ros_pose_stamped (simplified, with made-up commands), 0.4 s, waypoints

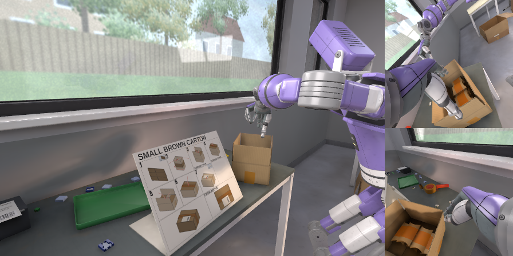R 483 -207 256, -3 53 -85, 100 1 -3, 0, tips 15 41 124, 21 51 126, 4 50 125, -12 51 122. L 405 47 257, 5 -14 -99, 1 99 -14, 96, tips 15 12 123, 21 -106 124, 4 -106 125, -12 -107 121. Base. Camera 384 1050 477, 34 -92 -22, -94 -35 2
right_pose: {position: {x: 0.4831, y: -0.2070, z: 0.2556}, orientation: {x: -0.679, y: -0.680, z: -0.184, w: 0.207}}
right_gripper: {position: 0.0000}
right_thumb: {thumb_x: 0.0147, thumb_y: 0.0413, thumb_z: 0.1245}
right_index: {index_x: 0.0210, index_y: 0.0514, index_z: 0.1259}
right_middle: {middle_x: 0.0042, middle_y: 0.0500, middle_z: 0.1254}
right_ring: {ring_x: -0.0120, ring_y: 0.0510, ring_z: 0.1219}
left_pose: {position: {x: 0.4053, y: 0.0471, z: 0.2574}, orientation: {x: 0.005, y: 0.997, z: -0.071, w: 0.026}}
left_gripper: {position: 0.0960}
left_thumb: {thumb_x: 0.0152, thumb_y: 0.0122, thumb_z: 0.1229}
left_index: {index_x: 0.0207, index_y: -0.1055, index_z: 0.1243}
left_middle: {middle_x: 0.0037, middle_y: -0.1060, middle_z: 0.1250}
left_ring: {ring_x: -0.0122, ring_y: -0.1072, ring_z: 0.1214}
base: {forward: 0.0000, left: 0.0000, turn_left: 0.000}

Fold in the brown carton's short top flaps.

right_pose: {position: {x: 0.4818, y: -0.2123, z: 0.2230}, orientation: {x: -0.676, y: -0.683, z: -0.183, w: 0.208}}
right_thumb: {thumb_x: 0.0152, thumb_y: 0.0446, thumb_z: 0.1235}
right_index: {index_x: 0.0204, index_y: 0.0484, index_z: 0.1249}
right_middle: {middle_x: 0.0042, middle_y: 0.0488, middle_z: 0.1243}
right_ring: {ring_x: -0.0120, ring_y: 0.0512, ring_z: 0.1219}
left_pose: {position: {x: 0.4032, y: 0.0446, z: 0.2398}, orientation: {x: 0.005, y: 0.997, z: -0.071, w: 0.026}}
left_thumb: {thumb_x: 0.0153, thumb_y: 0.0125, thumb_z: 0.1228}
left_index: {index_x: 0.0212, index_y: -0.1059, index_z: 0.1242}
left_middle: {middle_x: 0.0037, middle_y: -0.1067, middle_z: 0.1247}
left_ring: {ring_x: -0.0127, ring_y: -0.1079, ring_z: 0.1212}
base: {forward: 0.0000, left: 0.0003, turn_left: 0.000}
